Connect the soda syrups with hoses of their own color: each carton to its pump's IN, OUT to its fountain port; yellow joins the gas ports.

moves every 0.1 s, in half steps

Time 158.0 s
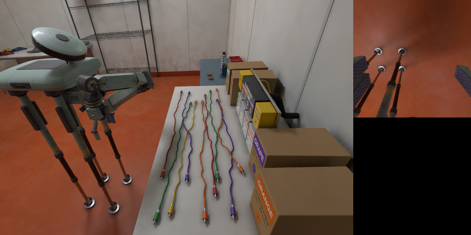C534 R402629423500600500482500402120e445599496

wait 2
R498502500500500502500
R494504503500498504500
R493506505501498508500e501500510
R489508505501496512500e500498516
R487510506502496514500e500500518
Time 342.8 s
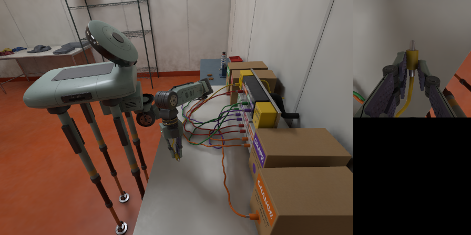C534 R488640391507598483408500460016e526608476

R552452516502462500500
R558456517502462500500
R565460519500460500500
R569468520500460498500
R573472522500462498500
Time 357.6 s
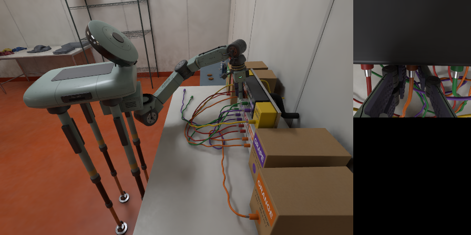C534 R575616466518598498490500401020e504596521

R498498500
R484482504500498500500
R465464514500492500500
R448464542500482500500
R442478571500474500500e437486551
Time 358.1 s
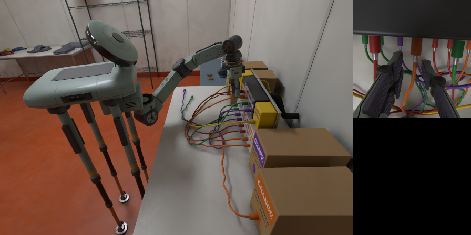C534 R569611470518598499495500400028e499593524

R440500593500470500500e425498567
R441516599500468498500e422510571
R445528603500468500500e422520571
R447534603500468500500e421522565
R447534601500468500500e420524558
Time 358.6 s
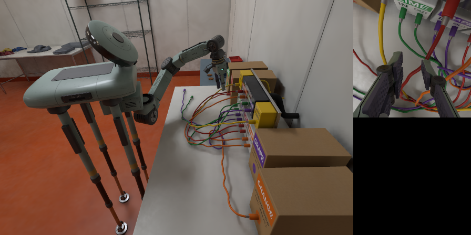C534 R555615495519598504522500403028e480596542

R443536603500468500500e417526552
R445534603502468500500e419528546
R447534601502468500500e420528539
R447532599500470500500e421528533
R445534601500470500500e419528527
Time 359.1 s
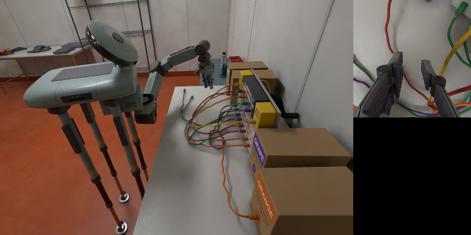C534 R541624521519598510549500413028e458603554

R445534601502468500500e420528523
R447534601502468500500e424530519
R447532601502468500500e418510505
R447534599502468500500e415496496
R445534603502468500500e421502495
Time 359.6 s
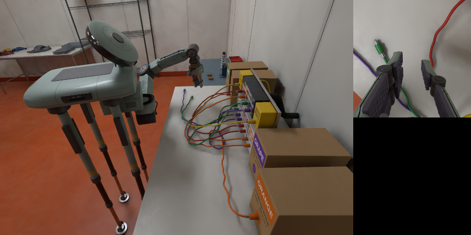C534 R527633547516597516571500430028e437608557

R447532601502468500500e433514498
R447534601502468500500e443522498
R447532599502468500500e449522498
R447532601502468500500e456524499
R447534601502470500500e459520497
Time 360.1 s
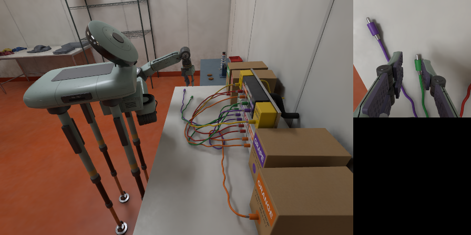C534 R513641573511597520588500453028e422613556

R449536598502470500500e463518496
R450536592502470500500
R460532575502478500500
R473526549502488500500
R485514528502494500500
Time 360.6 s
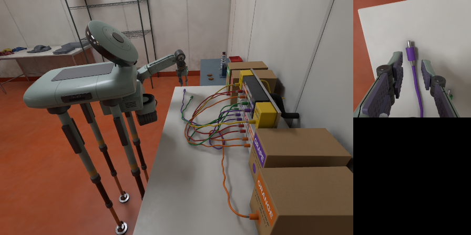C534 R502650594507597523596500472028e415619556

R495504509
hold
hold
R504514498504494500500
R506530495508486499500
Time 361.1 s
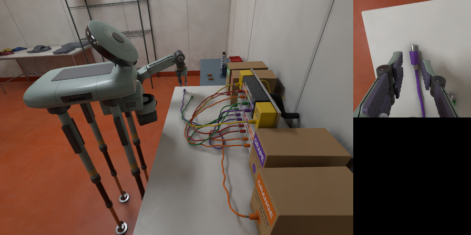C534 R502651595507597524597500475028e415619556

R507546493512480499500e492508499
R507550493512478497500e492506499
R503548494510484499500
R502540498504494500500
R500524500
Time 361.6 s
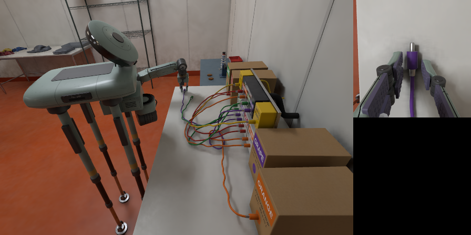C534 R503663593504594533599500488028e414622557

hold
hold
R500502500500500500472
hold
hold
hold
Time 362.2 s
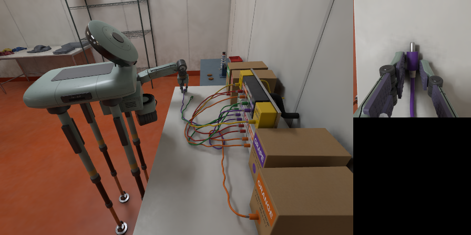C534 R503664593504594533599500488019e413623557

hold
hold
hold
hold
hold
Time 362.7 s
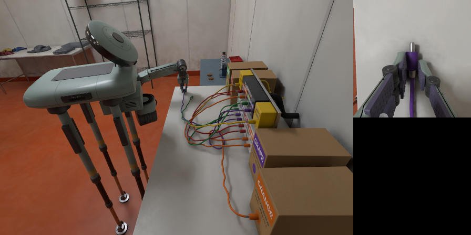C534 R503664593504594533599500488017e413623557

hold
hold
hold
R500488498500502500500
R502462496498504500500
R504438479498510500500
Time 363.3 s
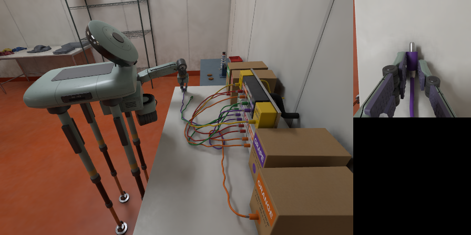C534 R503660593504595532599500487017e414622557

R511424452498520500500e499464490
R516428426500526500500e499462488
R520438407498528500500e503468492
R520446397496528500500e509474495
R520450397496528502500e516474496
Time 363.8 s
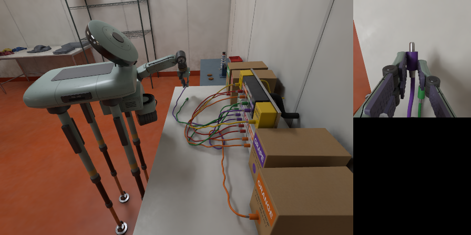C534 R507643574511595530594500466016e414613554

R522454395496528502500e520476498
R524456393498528500500e526474497
R522462393498526500500e530474499
R523468387496528502500e536474500
R525476386496526502500e542472499
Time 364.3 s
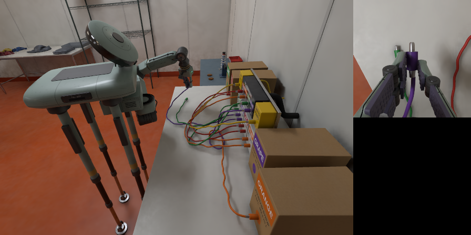C534 R512632546517595525583501444016e421606554

R525482386496526500500e555486506
R525486386496526500500e568494510
R525488384496526502500e582498511
R525488384498524502500e591494506
R525486384498524500500e597492499
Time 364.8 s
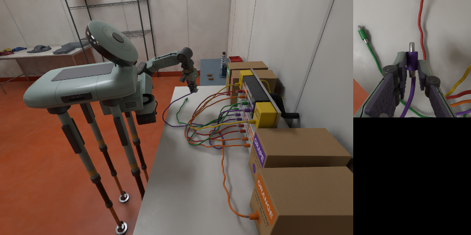C534 R519628517520596520568501427017e439603555

R525486386498524500500e591482489
R525486384496524502500e586468476
R525488386498524502500e577458467
R525486384498524500500e578456459
R523486387498522500500e579462455
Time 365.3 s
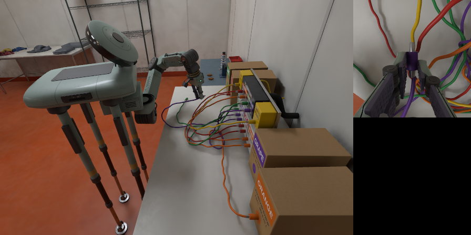C534 R525625487523596515551501414017e461594548

R523486389496522500500e597482455
R527486384498522500500e607488447
R527488388498522500500e610498441
R525488384498522500500e605496430
R525488384498520500500e604504422
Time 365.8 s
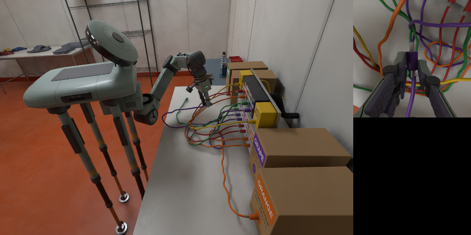C534 R531621458524597509533500406017e487591533

R525486386498518500500e587496416
R525486384498520500500e584502408
R523486387498520500500e576504405
R525488384498518500500
R527488384500518500500e559504397
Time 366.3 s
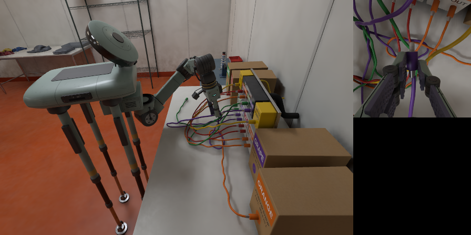C534 R537618428523597505517500401017e508590509

R525492386500518500500e554514393
R525508386498516500500
R524530393498514498500
R521554403498516498500
R520576415498516500500
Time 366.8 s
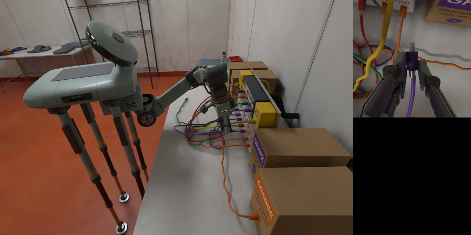C534 R543622401523597502503501400017e519594484

R519590423498514500500e529540452
R518590429498510500500e523538457
R520590431498510500500e523542455
R529588436498508500500e521546455
R536572449498506500500e516540464
